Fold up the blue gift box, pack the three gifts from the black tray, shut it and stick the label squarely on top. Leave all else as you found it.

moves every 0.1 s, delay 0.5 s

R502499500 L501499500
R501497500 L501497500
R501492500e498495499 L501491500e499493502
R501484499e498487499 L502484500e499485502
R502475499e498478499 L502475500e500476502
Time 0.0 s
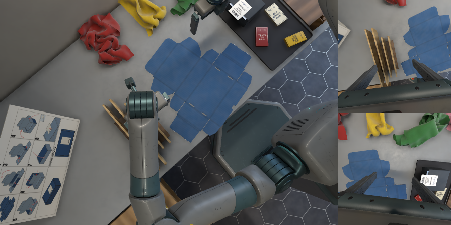C585 R539736363500600500579500561128e623681372 L484727269500600500579500561128e494676187

R502468499e498473498 L502468499e500472502
R502465500e497470497 L502464499e500469503
R501466500e497470498 L501465500e500469503
R501467500e497470498 L501466500e500469503
R501470500e498472499 L501470500e499471502
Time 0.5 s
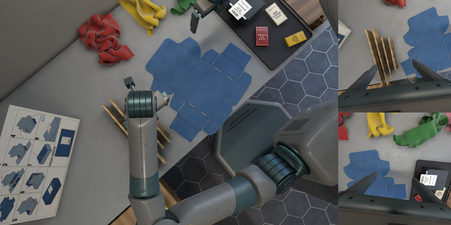C585 R539733362500600500579500561128e623678372 L484723269500600500579500561128e494673187

R502469500e498472499 L502470500e499470502
R502469500e498472499 L502469500e499470502
R502469500e498472499 L502469500e500470502
R502471500e498473499 L502470500e499471502
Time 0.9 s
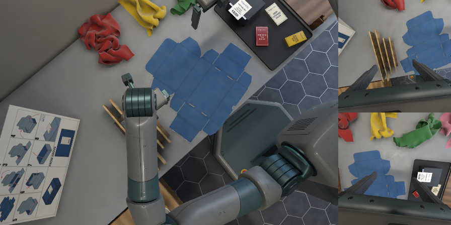C585 R539723362500600500579500561128e623671372 L484714269500600500579500561128e494665187

R502470500e498473499 L502470499e499471502
R501472499e498473499 L501471499e499471502
R501476499e498475500 L501475499e499473501
R501483499e498482500 L501483500e499480501
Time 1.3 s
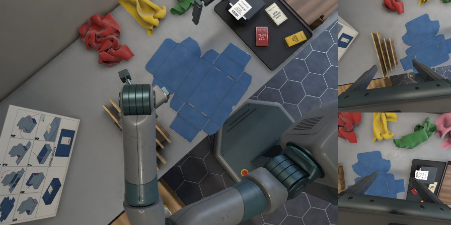C585 R539713363500600500579500561128e623659372 L484703269500600500579500561128e494654187

hold
hold
hold
R502498500
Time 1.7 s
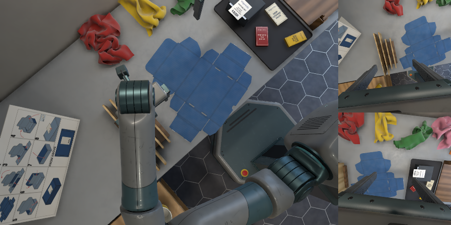C585 R539704363500600500579500561128e623650372 L484694269500600500579500561128e494645187

hold
hold
hold
B496501498
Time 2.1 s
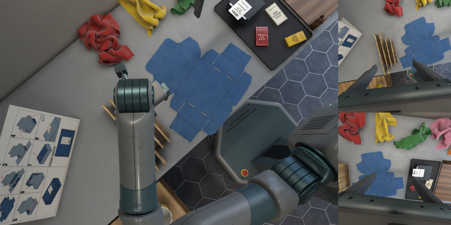C585 R539702362500600500579500561128e623647372 L484693269500600500579500561128e494642186

B486503494
B471506487
L504496496 B456509481
B446512477
B443513476
B445512476
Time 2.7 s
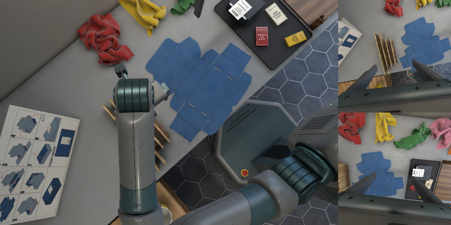C585 R540703362500600500579500561128e625647370 L484693269500600500579500561128e495642185

B451511478
B462508483
B477505490
hold
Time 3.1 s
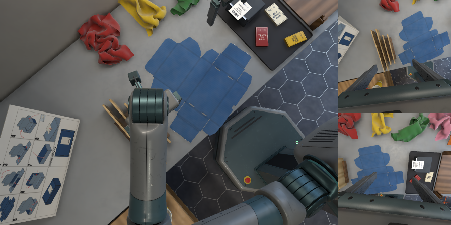C585 R553702352500600500582500557128e637647358 L493692262500600500582500557128e499642178

hold
hold
hold
hold
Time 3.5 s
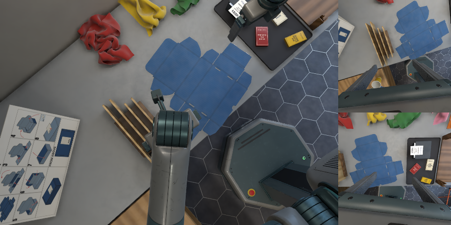C585 R569702339500600500585500552128e653647339 L503692252500600500585500552128e504642170

hold
hold
hold
R505512495502491505500 L504514502500485500500
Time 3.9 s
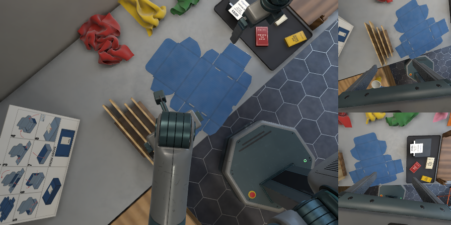C585 R570703338500600500586500551128e655648337 L504693253500600500586500552128e504642169

R509523488505483510495 L508528502500469500500
R513532483507475514500 L511540502500456500500
R515535481507473516500 L513544504500451500500e493518503
R514536480507471517497 L512546504500450500500e493518504
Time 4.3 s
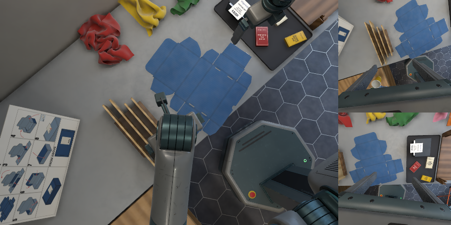C585 R570702337500600500586500552128e655647337 L504692251500600500586500552128e505642168

R514537478507471517495 L511547504500449500500e491524505
R513537478507471517500 L511547504500449500500
R514537477507471516497 L512547504500449500500
R514537477507471516500e539536516 L512546504501449500500
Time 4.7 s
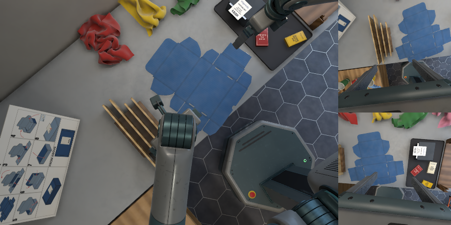C585 R572709334490599505575504566123e665652344 L506701252500600500566500575128e503645168

R515536477507471516500 L512546504501449500500e494519508
R515536476507472517500 L512546504501449500500e494519509
R515536476507472517495 L511547504500449500500e493521511
R515536476507473516500 L511548503500450500500e493524510
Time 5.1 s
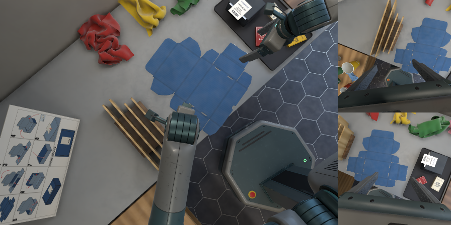C585 R576721328471595507550509586115e678662351 L509716254500600499517501599128e501652170

R514537478507474515500 L510549503500454500500
R511540482505480512500 L508554502501464500500
R508543487504486508500 L506558501501476500500
R505546492 L504564501501487500500e495528514
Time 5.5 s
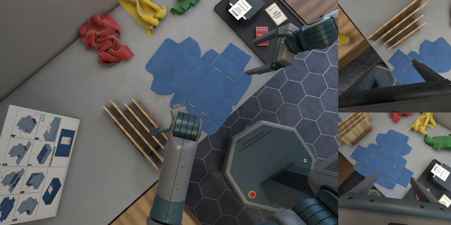C585 R580733321453588502520508598110e691674355 L512731255500600500463500593128e499657172

R503545496 L502563500500494500500e495529514
R502534499500499501500 L502547500
L501527499
hold
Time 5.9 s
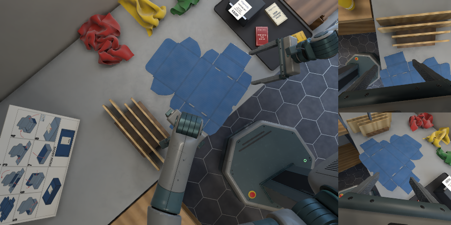C585 R584745315441580495493501600110e701687356 L515747256500600500425500566128e497664175

L502502499501500501500
hold
hold
hold
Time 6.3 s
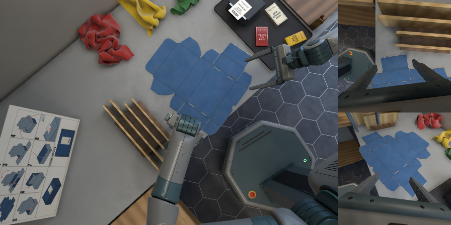C585 R584758314439579493488500599110e702696355 L515765256501600499419501559128e496672178

hold
hold
R502499499 L501497500
R502498499 L502497500
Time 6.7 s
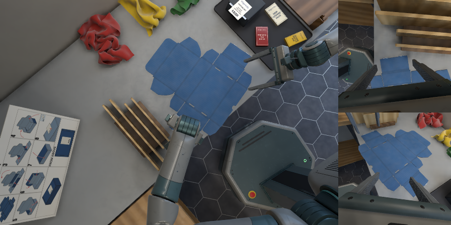C585 R584759314439579493488500599110e702697355 L516767256500600500419500559128e496672178

hold
L502498499
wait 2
L501509498
L501519497
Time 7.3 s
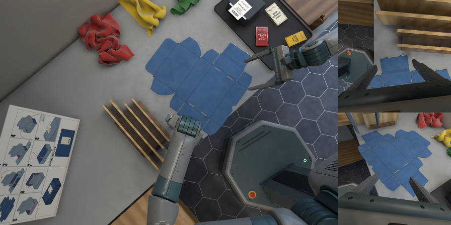C585 R585759314439579493488500599110e702697355 L516766256500600500419500559128e496672178

L501524497
L500523497
L501519498
L501515499500500500500
L501510499
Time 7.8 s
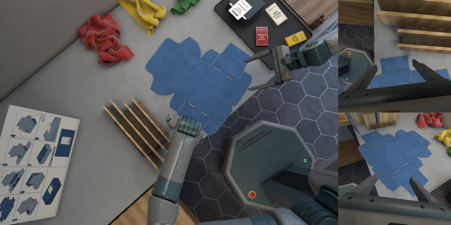C585 R585759314439579493488500599110e702696355 L516767256500600500419500559128e496673178

hold
hold
hold
L501501499500500500480
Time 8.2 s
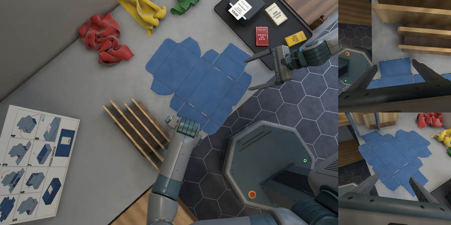C585 R585759314439579493488500599110e702696355 L516775255500600500419500559128e496676179

hold
hold
hold
hold
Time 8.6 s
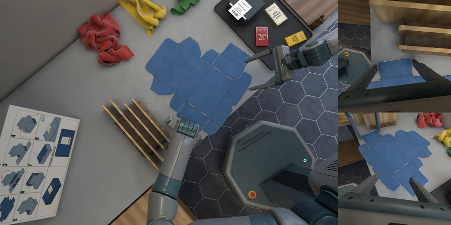C585 R585759314439579493488500599110e702696355 L516776255500600500419500559128e496676179

hold
L501498500
L501495501500501500500
L496495510500505500500
L491495520500510500500
L488496528500515500500
L488498530500515500500
L491498523501512500500
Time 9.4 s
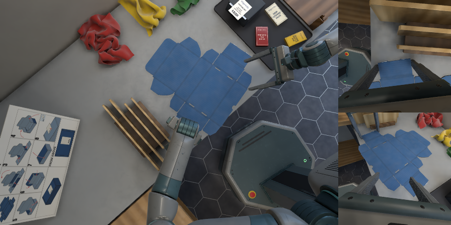C585 R585759314439579493488500599110e702696355 L515776255500600500420500559118e496676179

L495498514
hold
hold
L501499500500500501500
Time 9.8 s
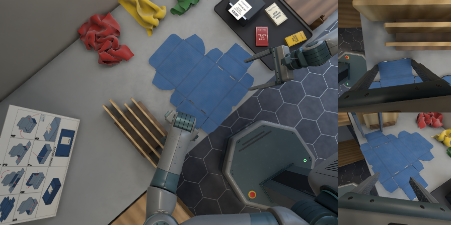C585 R585759314439579493488500599110e702696355 L512775262501600499428501569118e495675186

hold
hold
hold
L501498500500500500510
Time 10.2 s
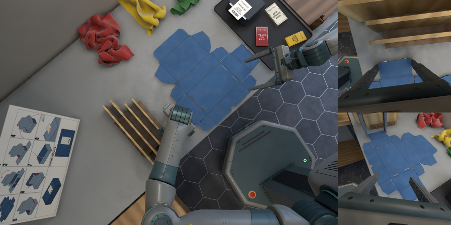C585 R585759314439579493488500599110e702696355 L511775266501600500432500573118e495675188

L501495501
L500480503
R501501499 L498466508500499500487
R501503499 L494466522499498500500
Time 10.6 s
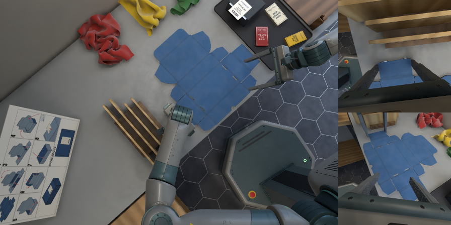C585 R585759314439579493488500599110e702696355 L511775266500600500432500573118e495675188

R501505500 L489476536498496499487
R501507500 L485488549498495498500e505492554
R501508501 L483496557498495498487
R501508500 L482499560498495499500
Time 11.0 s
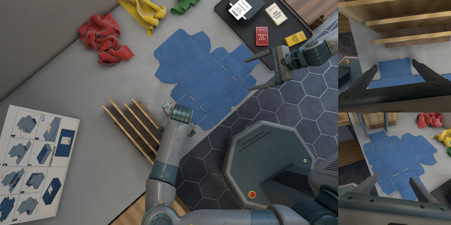C585 R585759314439579493488500599110e702696355 L510771267500600500432500573115e496674188

R501507500 L482500560498494499487
R501508499 L482500560498494499500
R501508499 L481501560498494499487
R501508499 L481500561498494499500e524514568
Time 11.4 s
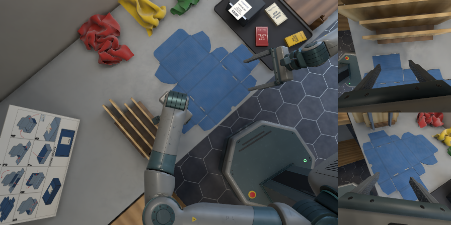C585 R585761314439579493488500599110e702698355 L506766280502600498429503570089e497671201

R501508500 L482501560498494499487e529516570
R501508500500499500500 L483501558499495499500e533519571
R501507500e501503500 L484501554499495499500e539522571
R501505500e499500500 L487501542499496500500
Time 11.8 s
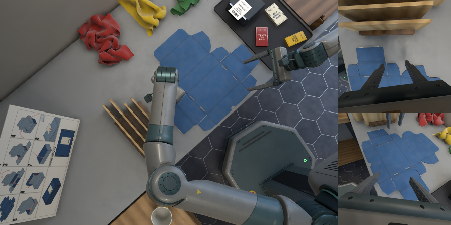C585 R584764314439579493488500599110e702700354 L500766299505600495424507565063e501673220

hold
R501501499 L497499511
hold
hold
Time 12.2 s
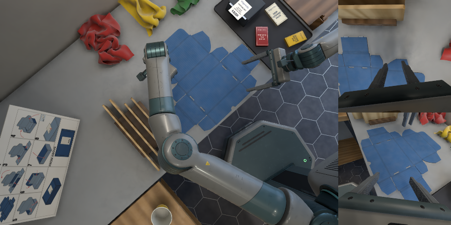C585 R584767314439579492488500599110e702702354 L494766317507599492421510560050e510678242

hold
R500501500 L501500499
R500509500 L501506499
R500518499 L501512498
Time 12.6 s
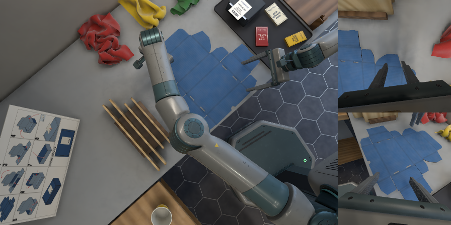C585 R585767314439579492487500599110e702701354 L492767324507599492420511558050e516681250

R501523499 L501516498
R501521499 L501515498
R501514500 L501510499
R501507499
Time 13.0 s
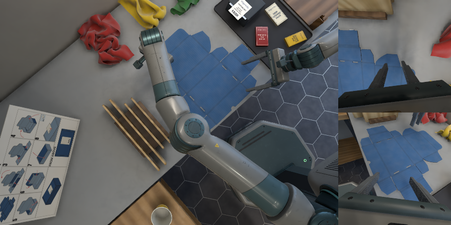C585 R584768314439579492487500599110e702702354 L492767324507599492420510558050e516681250

L501502499
hold
hold
hold
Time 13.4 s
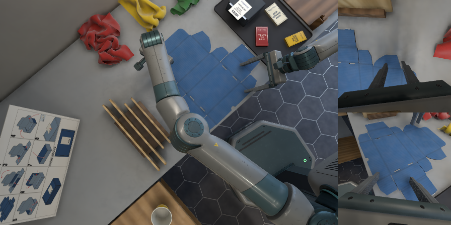C585 R584774314439578492487500599110e702706353 L492772324507599492419510558050e516684251

hold
hold
hold
L500499498
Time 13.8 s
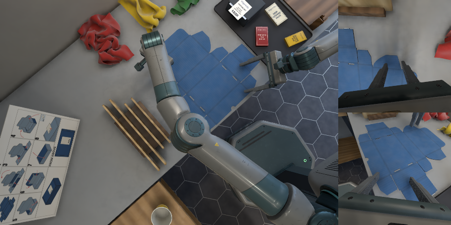C585 R584774314438578492487500599110e703707353 L492773324507599492420510558050e517685251

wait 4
R501508499
R501510499
R501512499
hold
hold
hold
R501513499 L501506500501499501500
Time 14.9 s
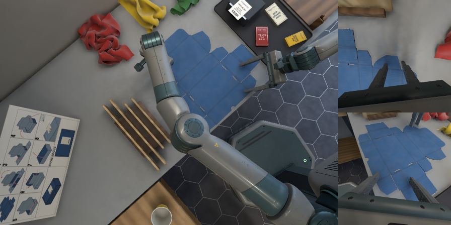C585 R584774314438578492487500599110e703707353 L492773323507599492419510558050e516685251

R501515499 L502512499502498501500
R501517499 L504512498502498501500
R501518499 L506508497
R501519499 L507503497
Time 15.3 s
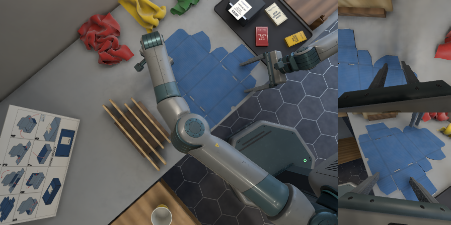C585 R584774314437578492487500599110e703707353 L492773323507599492419510558050e516685251

R501520499 L508502497
L507502497500500500500
L507501497500500498500
L507499498504500492500
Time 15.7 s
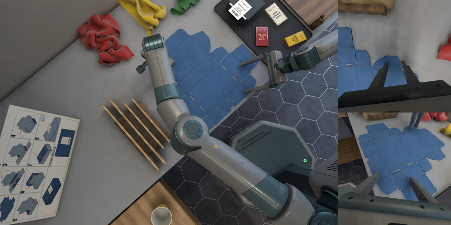C585 R584774314437577492487500599110e703707353 L493775323506600494418508557050e516686249

R501520499 L507496498509499484500
L508494499514497478500
L508493499516494475500e485518472
L509493500517491476500e485517466
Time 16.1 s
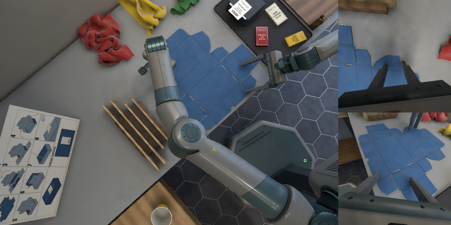C585 R584774314437577492487500599110e704708353 L494776322504600496418506556052e514685247

L509493501517487479500
L509493502512483486500
L509493503506481492500
L509489502502485496500
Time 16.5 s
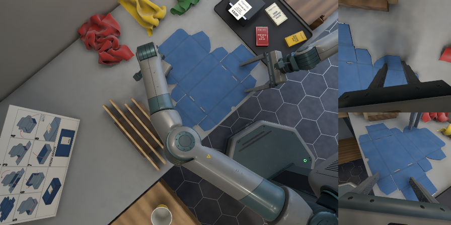C585 R584774314437577492487500599110e704707353 L494775322518598506417512555052e511687242

L509484499
L511480496500499498500
L513478493501504497500
L515479491502509494500
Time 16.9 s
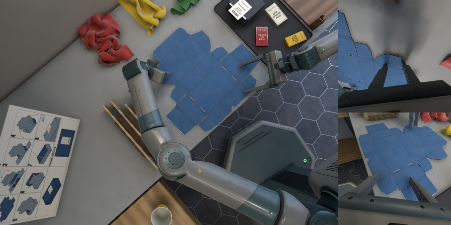C585 R584774314437577491486500599110e704707353 L495773322533591526413519545052e505691230

L519483489504514490485
L524493489507520486500
L532505488510525482490
L533514489512525483500
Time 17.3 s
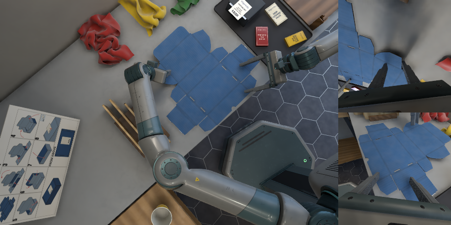C585 R584774314437577491486500599110e704707353 L495768322531590531409519536052e502688224

L531517489514521485500e504532503
L530520488514514489500
L528520486514507493500
L525520487513502497500
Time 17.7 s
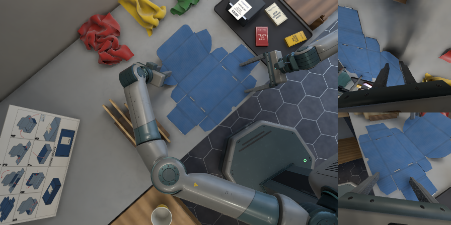C585 R584774314437577491486500599110e704707353 L499762319542585531416523550031e501688220

L521517490512500500500
hold
L507505498505499501470
hold
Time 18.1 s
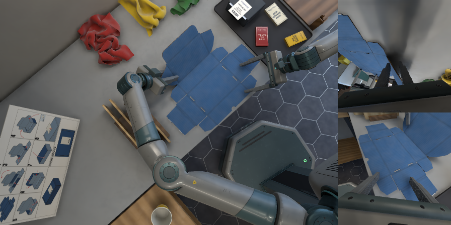C585 R584774314437577491486500599110e704707353 L509768315561572533433525570031e502699218

hold
hold
L499501501
hold
